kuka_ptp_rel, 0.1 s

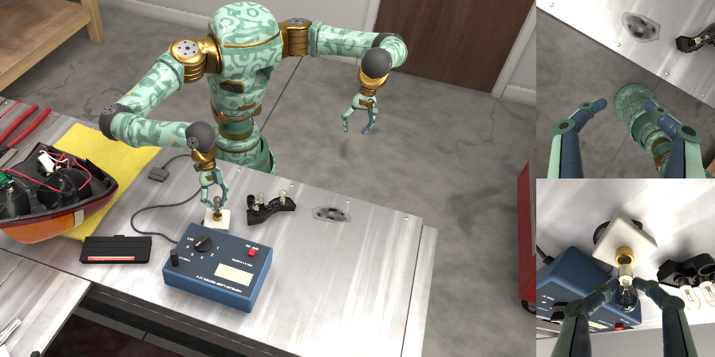R joints 82 62 -60 107 73 -88 -64, 471 -243 70, 38 5 -92, -26 97 -5, 11, tips 0 -11 96, 0 11 97. L joints 111 41 -76 91 -79 98 -56, 462 120 171, 12 -19 -97, -35 -93 14, 33, tips 0 22 97, 0 -22 96. Torso joints 231. Camera 1151 -484 919, -61 33 -72, 43 90 5

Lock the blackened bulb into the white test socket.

R: PTP_REL {A1 -0.43, A2 0.08, A3 -0.12, A4 0.13, A5 -0.29, A6 0.42, A7 0.09}
R: GRIP(0.0)
R: SET_thumb({thumb_x 0.0, thumb_y 0.9, thumb_z -0.3})
L: GRIP(33.6)
